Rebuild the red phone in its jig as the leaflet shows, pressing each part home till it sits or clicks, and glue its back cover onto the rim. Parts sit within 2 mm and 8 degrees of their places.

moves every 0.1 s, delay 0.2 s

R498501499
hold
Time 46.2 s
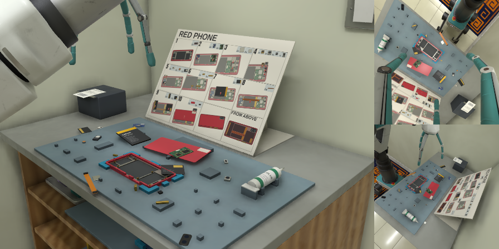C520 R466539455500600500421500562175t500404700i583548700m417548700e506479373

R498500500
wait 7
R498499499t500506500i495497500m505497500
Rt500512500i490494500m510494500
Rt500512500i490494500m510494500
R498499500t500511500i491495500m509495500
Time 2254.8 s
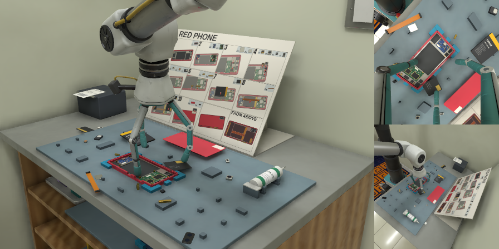C520 R485595448496599515551489585115t500436700i555531700m445532700e515485358

hold
Rm503503501
Rm504503501
R498507499501499501500m505503501
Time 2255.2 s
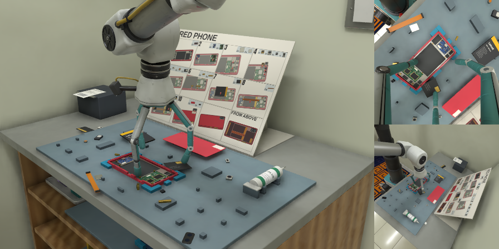C520 R484596448495599513547491588116t500436699i555531700m441530699e515485360

Rm505503501
Rm505503501
hold
Rm505502502
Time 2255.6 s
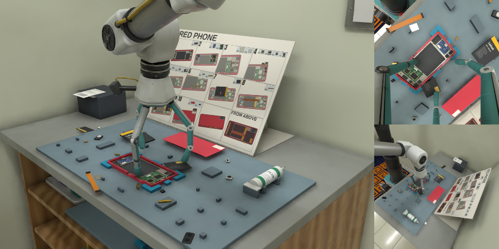C520 R484596448495599513547491588116t500435699i555531700m443532699e515485360

Rt500501500m505501502
hold
hold
Rt500502501m505499501
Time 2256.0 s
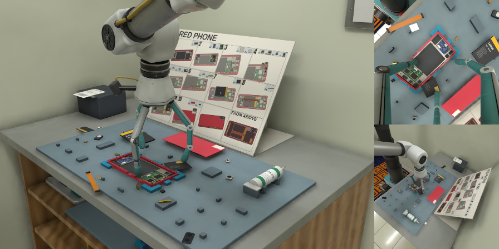C520 R484595448495599513547491588116t500435699i555531700m444534699e515485360

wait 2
Rm504498502
Rt500503501
hold
R498505498501501501500m504497501
R499499496502504500500
R499496496502505499500
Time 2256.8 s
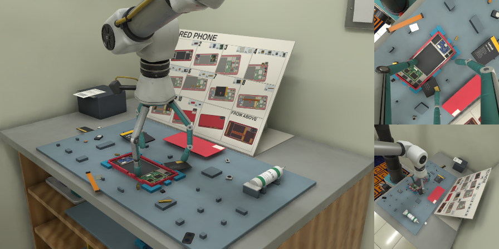C520 R484595448495599513547491588116t500435700i555531700m444534700e515485360

Rt500502500m502496501
Rt500500499m500497500
Rt500498499m498500499
Rm497501499
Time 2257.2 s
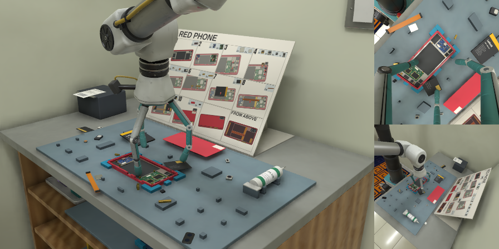C520 R484594448497599514551489585111t500438700i555531700m448531701e515485358

Rm497502499
hold
R499505499500500501500
R499509500499500501500
R498511501499497502500
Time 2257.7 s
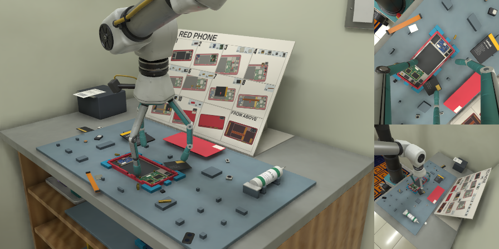C520 R484594448497599515551489585115t500436699i555531700m445532699e515485357

R496508502499494501500
hold
Rm502502501
hold
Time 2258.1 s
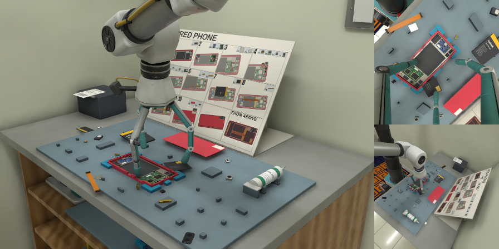C520 R484596448495599514549490587116t500436699i555531700m443531699e515485359

Rm504502502
Rt500501501m505502502
hold
hold
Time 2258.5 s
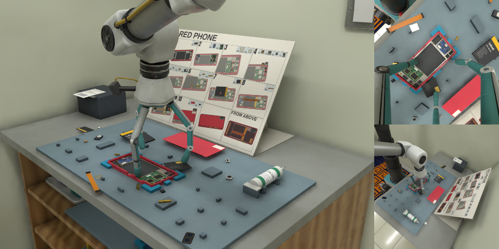C520 R484596448495599513547491588117t500435699i555531700m442532699e515485360

Rm505501501
hold
R498507499501499502500m505500501
Rm505500501
